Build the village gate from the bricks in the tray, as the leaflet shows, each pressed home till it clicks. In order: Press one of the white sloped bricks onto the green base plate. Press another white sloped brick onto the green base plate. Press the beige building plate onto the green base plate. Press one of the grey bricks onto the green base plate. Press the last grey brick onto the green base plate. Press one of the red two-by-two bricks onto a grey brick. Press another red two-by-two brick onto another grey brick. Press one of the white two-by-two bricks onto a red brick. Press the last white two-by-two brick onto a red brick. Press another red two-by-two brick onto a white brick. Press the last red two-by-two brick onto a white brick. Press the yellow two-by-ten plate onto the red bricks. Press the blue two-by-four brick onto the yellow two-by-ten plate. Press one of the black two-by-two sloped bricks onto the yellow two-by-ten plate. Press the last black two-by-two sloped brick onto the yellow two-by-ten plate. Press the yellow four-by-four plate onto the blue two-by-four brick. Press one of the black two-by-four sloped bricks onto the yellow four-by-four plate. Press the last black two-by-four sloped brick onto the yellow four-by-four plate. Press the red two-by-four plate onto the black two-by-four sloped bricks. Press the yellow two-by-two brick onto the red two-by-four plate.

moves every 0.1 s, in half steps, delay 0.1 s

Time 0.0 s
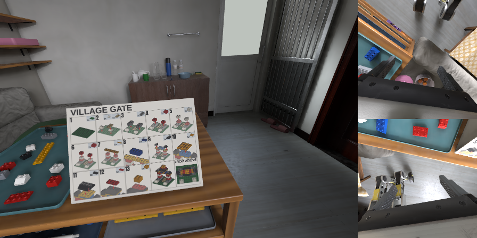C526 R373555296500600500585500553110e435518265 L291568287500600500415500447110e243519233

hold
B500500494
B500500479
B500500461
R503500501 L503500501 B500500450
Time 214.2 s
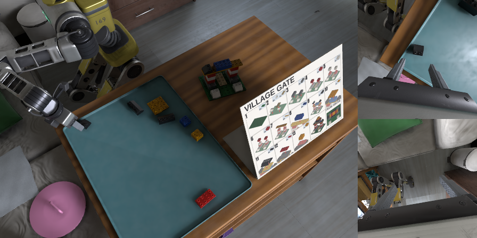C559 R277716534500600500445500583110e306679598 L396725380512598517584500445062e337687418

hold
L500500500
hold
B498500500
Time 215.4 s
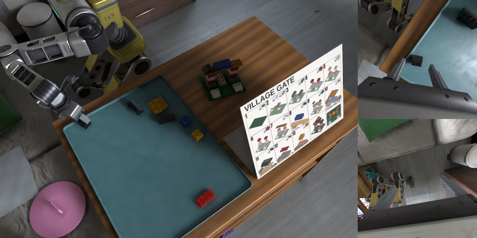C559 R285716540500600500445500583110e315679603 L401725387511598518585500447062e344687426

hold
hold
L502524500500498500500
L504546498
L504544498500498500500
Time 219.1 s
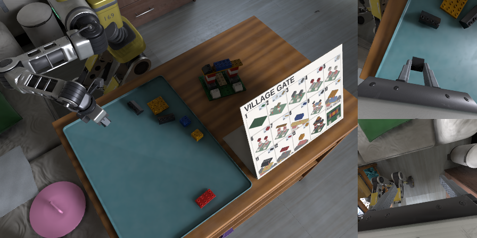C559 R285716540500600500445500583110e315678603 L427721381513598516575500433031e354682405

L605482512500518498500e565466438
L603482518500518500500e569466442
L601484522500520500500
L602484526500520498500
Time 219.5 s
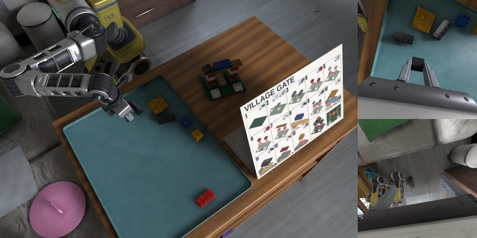C559 R285716540500600500445500583110e315679603 L449717384515598514565501424031e369674391

L602484528500518498500
L600482532500518498500
L598482537500518498500
L596482541500518498500
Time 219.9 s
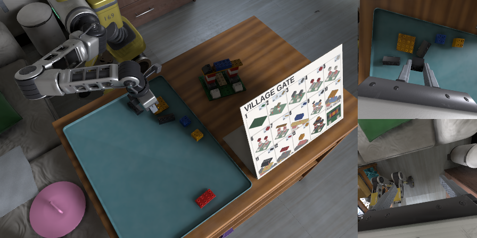C559 R285716540500600500445500583110e315679603 L471714390517598511554500416031e387666382

L595480543500520500500
L589480551500520500500
L585480557500518498500
L575480558500516498500
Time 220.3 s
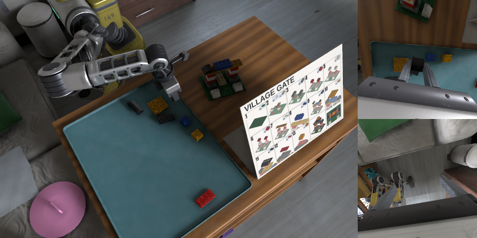C559 R285716540500600500445500583110e315679603 L490710400518598509542500409031e408660379

L565480554500516498500
L550484543500512498500
L536490532500508500500
L519494517
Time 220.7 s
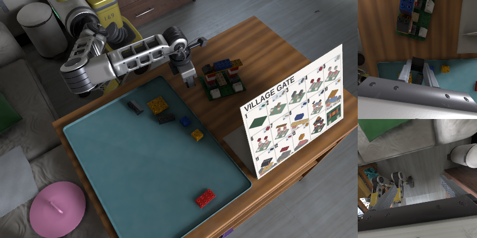C559 R285716540500600500445500583110e315679603 L503706411520598507532500405031e424657380

hold
L500500500500500498500
hold
hold
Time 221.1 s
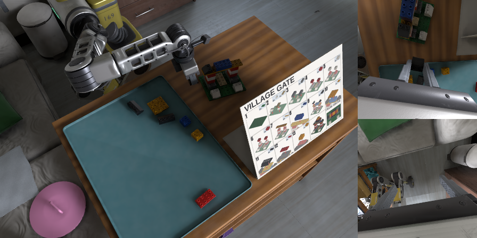C559 R285716540500600500445500583110e315679603 L505705412520598506531500405031e427657381

hold
B492500500
B479500500
B464500500
B452500500
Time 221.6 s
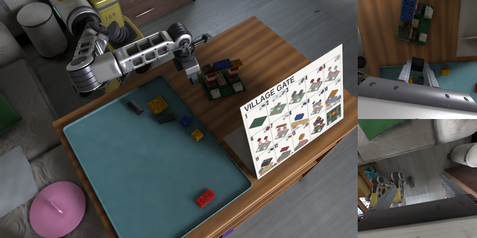C559 R288717541500600500445500583110e318679605 L507705414520598507531500405031e430657383

B444500501
B440500501
B439500500
B443500500
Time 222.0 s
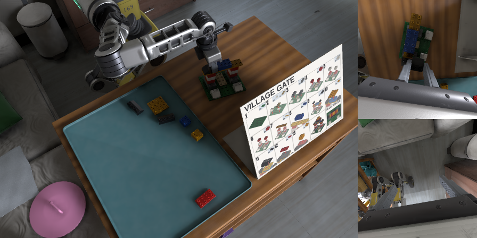C559 R307716554500600500445500583110e336679617 L527706427520598506531500405031e449657395

B451500500
B463500501
B477500500
hold
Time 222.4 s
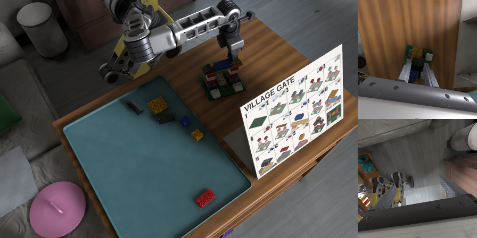C559 R325716566500600500445500583110e354679629 L545706439520598506531500405031e467657407

hold
L500500500 B500500500
L510510503
L518520507500502502500
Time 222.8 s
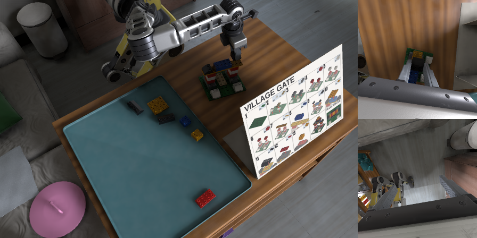C559 R326716567500600500445500583110e356679631 L546705440520598506531500405031e469657408

L512526503
L504526502
L500524502
L500518500
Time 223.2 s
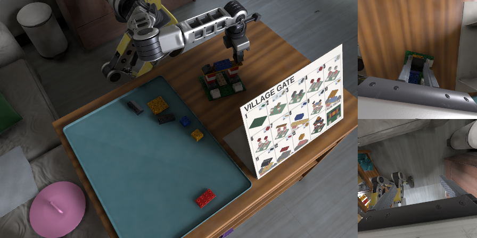C559 R327716567500600500445500583110e356679631 L549710441519598506530500405031e472658408

hold
L500502500
hold
hold
hold
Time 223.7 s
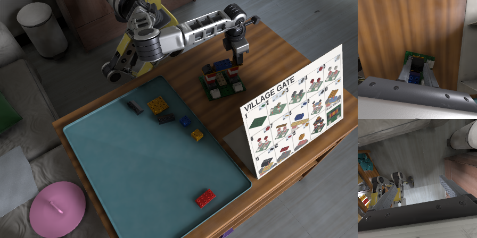C559 R327716567500600500445500583110e356679631 L549713441519598506531500405031e472659408

L502502502
hold
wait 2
L500502500
L500504500
